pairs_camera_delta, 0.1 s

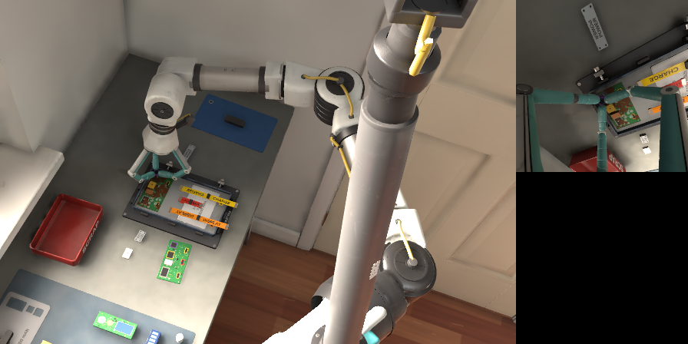R -252 15 1464, -21 58 79, 22 81 -54, 11, tips 0 -11 166, 10 6 167, -11 7 168. Camera 2037, 11 -55 -83

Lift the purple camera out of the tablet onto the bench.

position x=+2 y=-31 z=+15 grip=-11 thumb thumb_x=+0 thumb_y=+10 thumb_z=-6 index index_x=-12 index_y=-7 index_z=-7 middle middle_x=+13 middle_y=-8 middle_z=-9
